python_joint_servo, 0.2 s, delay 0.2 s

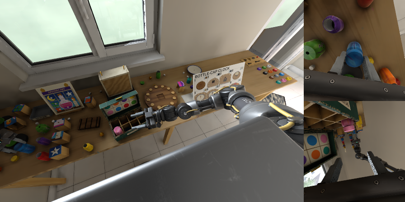R joints 46 43 -98 110 7 10 -136, 400 -19 165, 17 97 -15, -99 17 0, 64. L joints 73 52 -99 41 -68 10 132, 518 625 84, 0 -1 -100, -77 64 0, 41. Torso joints 807. Base. Head -20 54. Camera 119 -25 733, 55 -20 -81, -34 -94 0
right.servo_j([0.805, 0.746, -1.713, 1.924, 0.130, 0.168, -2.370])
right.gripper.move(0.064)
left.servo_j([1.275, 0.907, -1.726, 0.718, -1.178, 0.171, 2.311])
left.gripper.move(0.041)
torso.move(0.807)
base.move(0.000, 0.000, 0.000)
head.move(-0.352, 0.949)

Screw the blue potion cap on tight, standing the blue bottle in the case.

right.servo_j([0.807, 0.742, -1.712, 1.920, 0.128, 0.166, -2.366])
left.servo_j([1.247, 0.873, -1.740, 0.649, -1.152, 0.202, 2.280])
left.gripper.move(0.031)
head.move(-0.350, 0.949)
